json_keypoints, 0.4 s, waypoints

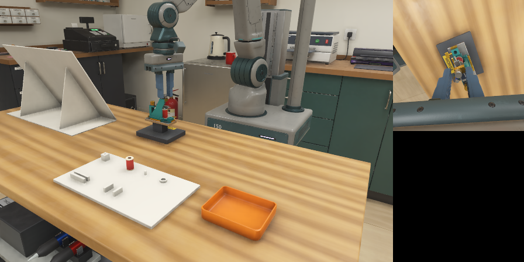R 413 -128 147, 0 0 -100, 96 -29 0, 23. Base. Camera 1090 414 353, -79 -50 -36, -54 84 1
{"arm": {"points": [412.9, -128.5, 266.8, 392.1, -121.9, 146.8, 433.3, -134.4, 146.7]}, "base": [0.0, 0.0, 0.000]}

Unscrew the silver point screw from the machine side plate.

{"arm": {"points": [412.5, -128.7, 266.9, 405.6, -120.9, 146.9, 419.3, -135.6, 146.8]}}
